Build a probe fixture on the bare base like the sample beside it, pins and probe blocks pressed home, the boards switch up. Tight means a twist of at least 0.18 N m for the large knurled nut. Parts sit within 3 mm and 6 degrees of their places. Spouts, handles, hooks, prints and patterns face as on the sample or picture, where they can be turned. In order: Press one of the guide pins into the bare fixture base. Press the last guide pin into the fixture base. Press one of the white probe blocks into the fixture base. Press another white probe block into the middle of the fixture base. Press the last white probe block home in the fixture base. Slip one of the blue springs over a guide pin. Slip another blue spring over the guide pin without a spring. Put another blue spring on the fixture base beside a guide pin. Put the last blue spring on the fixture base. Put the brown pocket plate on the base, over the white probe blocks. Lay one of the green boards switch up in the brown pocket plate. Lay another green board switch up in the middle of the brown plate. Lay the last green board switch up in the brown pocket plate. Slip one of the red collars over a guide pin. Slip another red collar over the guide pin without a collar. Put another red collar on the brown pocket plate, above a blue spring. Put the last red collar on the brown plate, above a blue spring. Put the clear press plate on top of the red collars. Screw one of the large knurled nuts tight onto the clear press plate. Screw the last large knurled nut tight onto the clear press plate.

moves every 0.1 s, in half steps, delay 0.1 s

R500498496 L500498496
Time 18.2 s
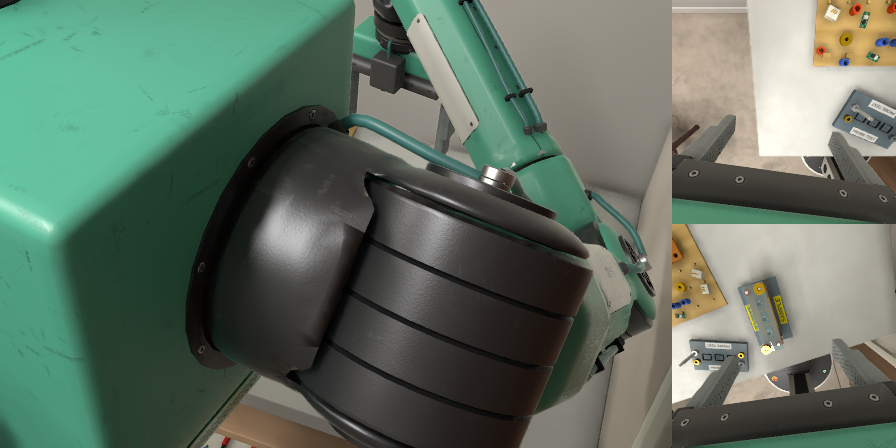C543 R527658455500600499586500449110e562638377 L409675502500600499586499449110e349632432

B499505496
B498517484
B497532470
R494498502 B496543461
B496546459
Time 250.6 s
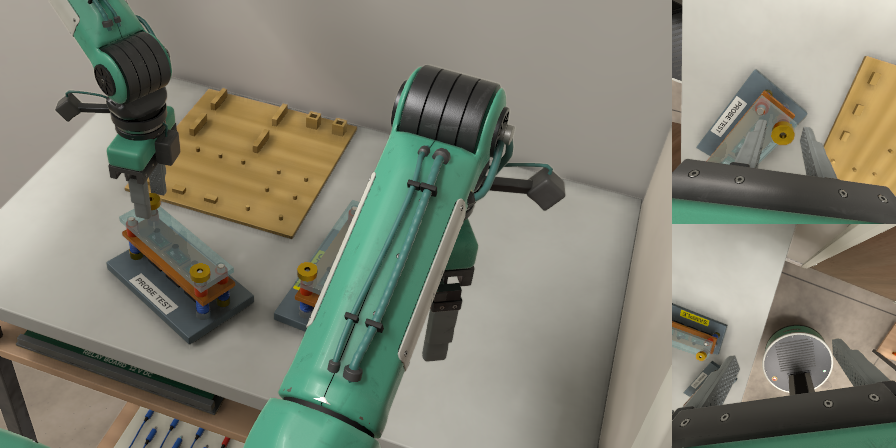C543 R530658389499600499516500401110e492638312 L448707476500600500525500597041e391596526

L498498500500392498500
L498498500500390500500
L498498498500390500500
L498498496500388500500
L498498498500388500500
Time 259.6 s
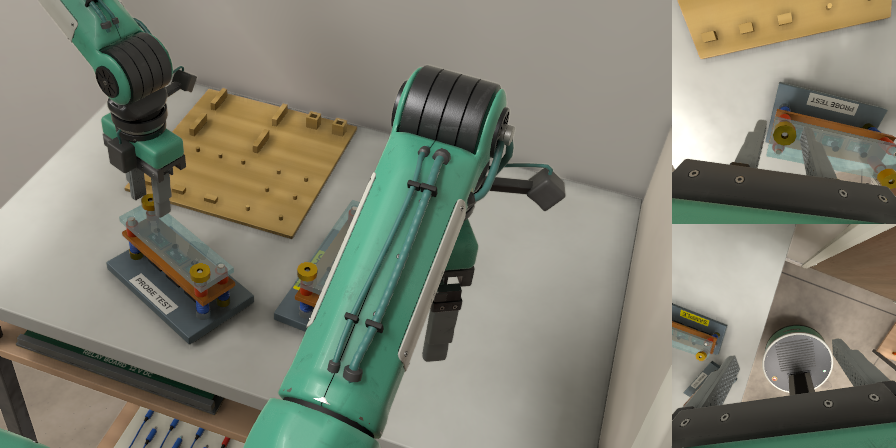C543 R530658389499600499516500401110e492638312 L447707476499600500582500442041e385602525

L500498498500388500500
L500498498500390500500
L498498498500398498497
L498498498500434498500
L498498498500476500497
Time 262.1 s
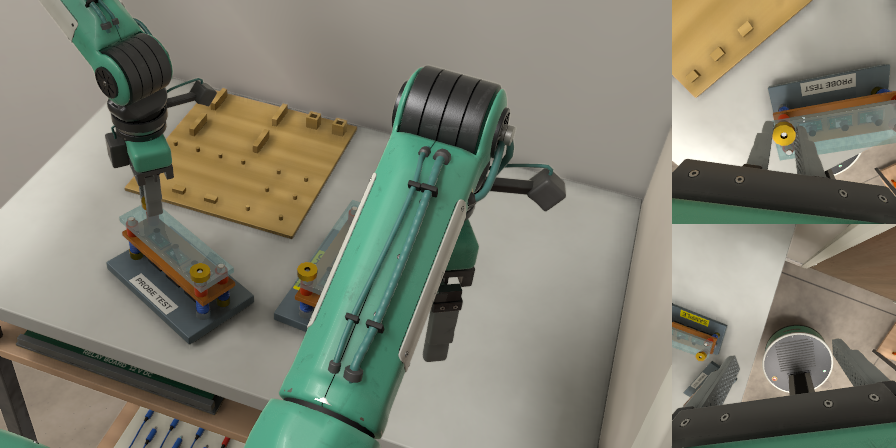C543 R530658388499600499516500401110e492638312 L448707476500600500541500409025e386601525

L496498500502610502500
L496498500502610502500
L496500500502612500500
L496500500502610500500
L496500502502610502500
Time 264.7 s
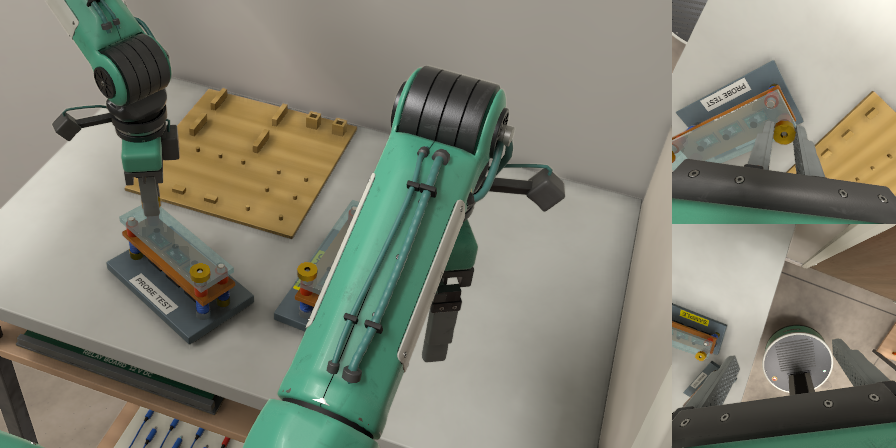C543 R529658388499600499516500401110e492638312 L448707476501600500485500599023e390598526

L498506500502566500500
L498506502502526500500
hold
hold
L498502502
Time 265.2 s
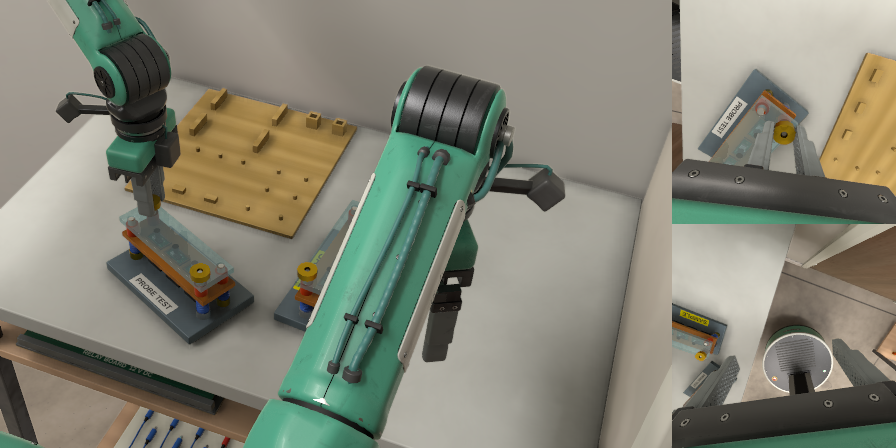C543 R529658388499600499516500401110e492638312 L448707476501600499528500596023e391597526

L498498502502502500517
hold
hold
hold
L498498496500492500500
L498498496500452500500
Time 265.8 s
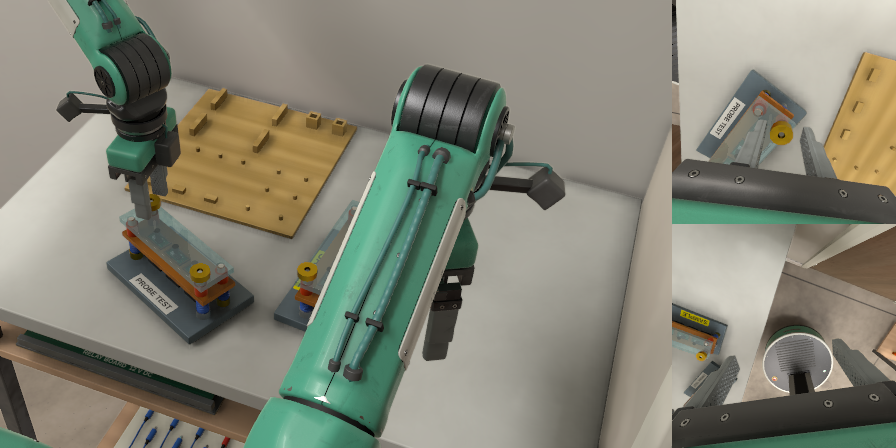C543 R530658389499600499516499401110e492638312 L448707477501600500528500596040e391596526

L498498498500408500500
L498498498500386500500
L498498498500388498460
L498498498500430498500
L498498498500474500500
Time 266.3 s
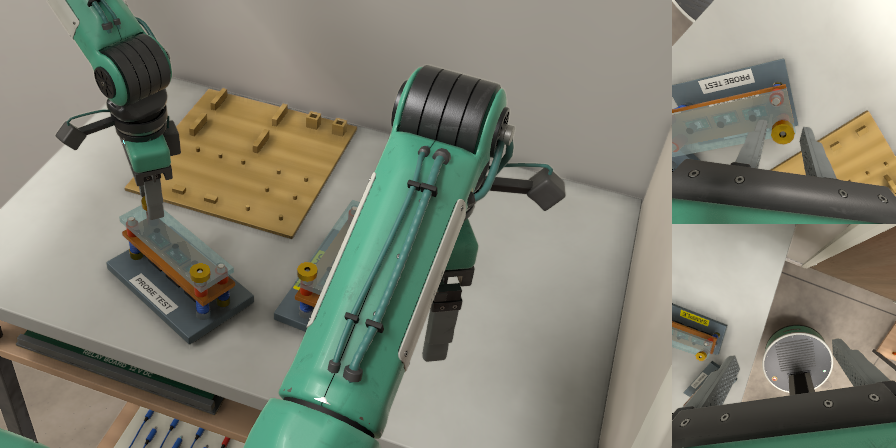C543 R530658389499600499516500401110e492638312 L448707477500600501454500589030e390597526

hold
hold
L498502500
L498506500500504500500
L498506500500524500500
L498506500500544500500
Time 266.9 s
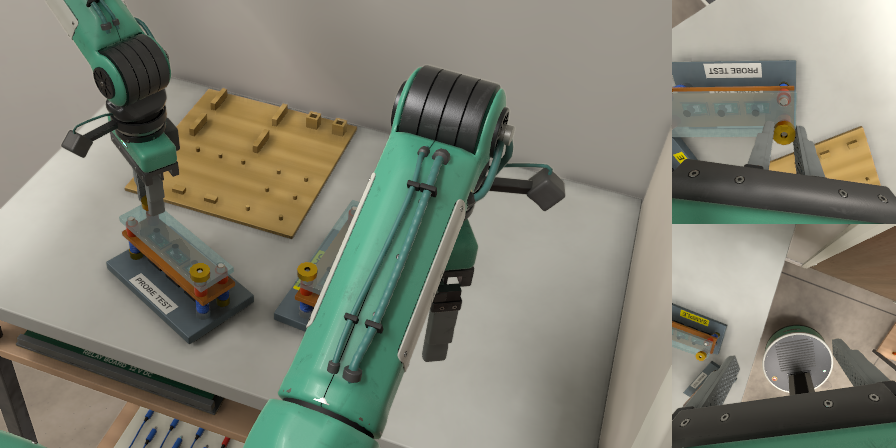C543 R529658388499600499516500401110e492638312 L448707476501600500444500583024e390598526

L498506500502536500500
L498506500502518500500
hold
hold
L498506500500524500500
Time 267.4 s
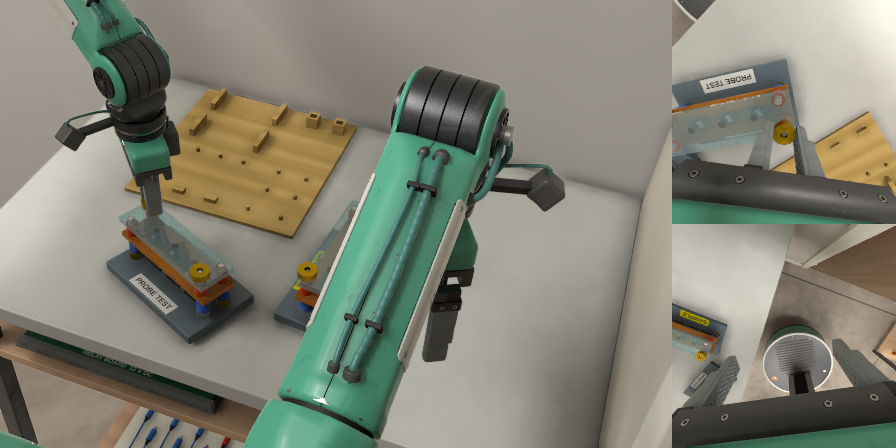C543 R529658388499600499516500401110e492638312 L448707476501600500462500592024e390597526

L498506500500540502500
L498506500502532502500
L498506500502516500500
hold
hold
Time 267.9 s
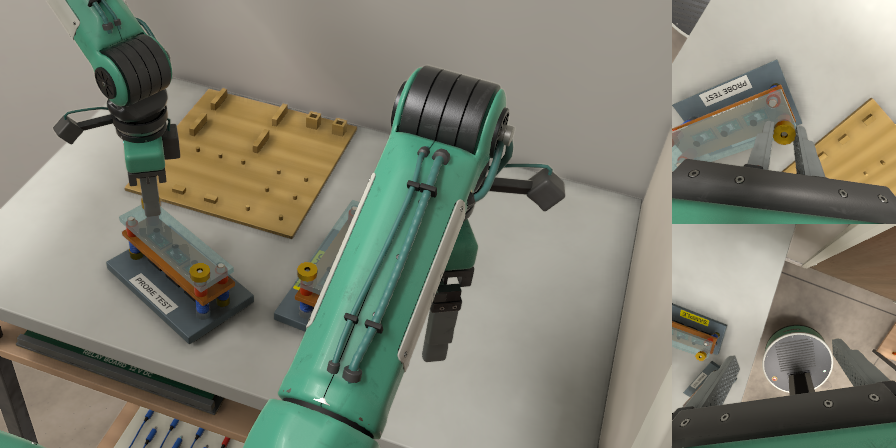C543 R530658388499600499516500401110e492638312 L448707476500600500478500598024e391597526

L498504500500502500510
L498500500500500500509
hold
hold
hold
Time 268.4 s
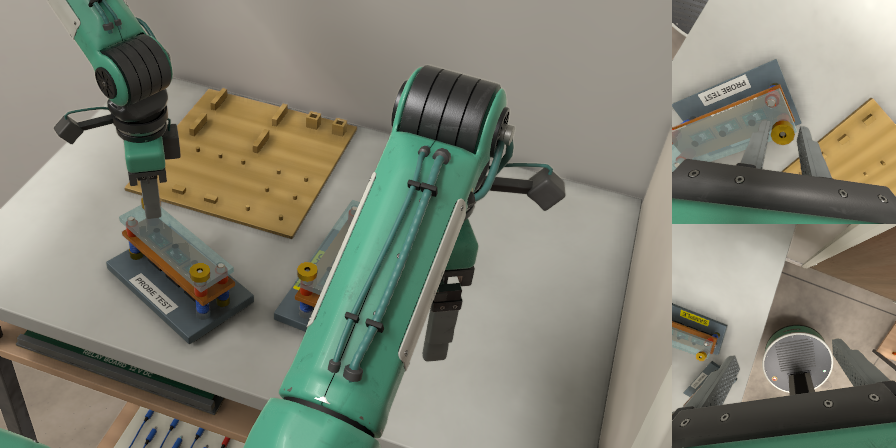C543 R530658389499600499516499401110e492638312 L448708477500600500478500598033e391597526

hold
hold
hold
L500474498
L504450494500500500540
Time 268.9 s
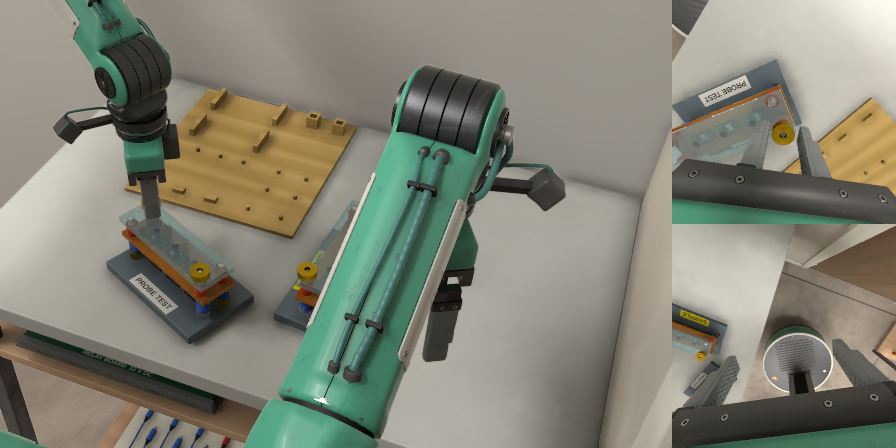C543 R530658388499600499516500401110e492638312 L448707477500600500479500598033e391597526

L521430477500500500540
L544422457500500500540
L561422444500498500540
L567428440500498500533
L553442449
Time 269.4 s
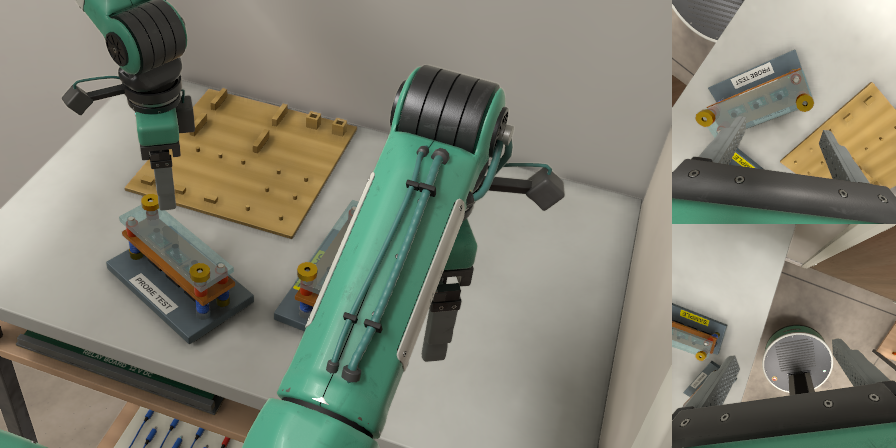C543 R529658388499600499516500401110e492638312 L456690469500600500478500598097e393596526

L534460464
L517480481
hold
L498498498
hold
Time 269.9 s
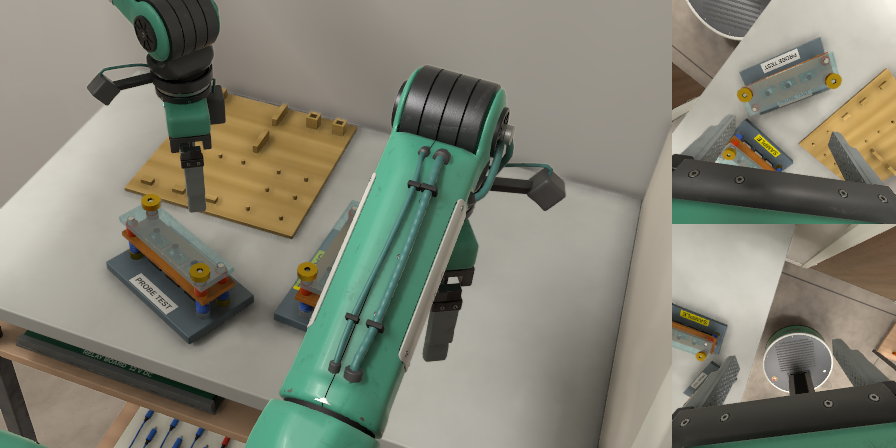C543 R530658389499600499516500401110e492638312 L465681461500600500478500598110e401602525

hold
hold
hold
hold
hold
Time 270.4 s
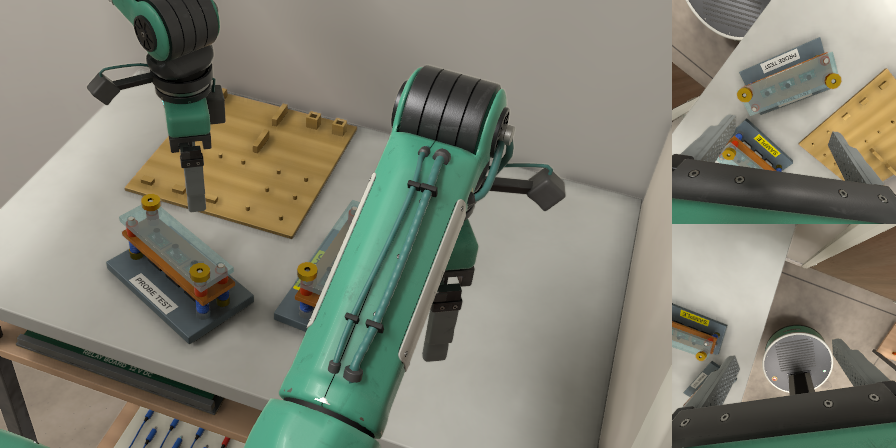C543 R530658389499600499516500401110e492638312 L465681461500600500478500598110e401602525

hold
hold
hold
hold
hold
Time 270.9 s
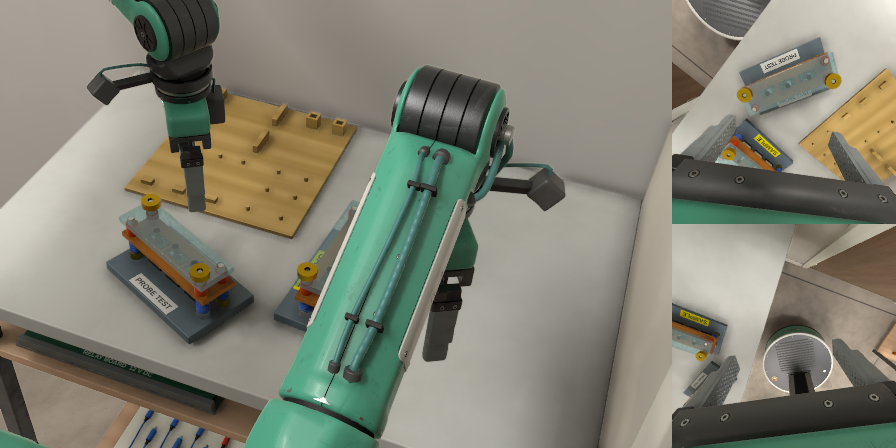C543 R530658389499600499516500401110e492638312 L465681461500600500478500598110e401602525

done
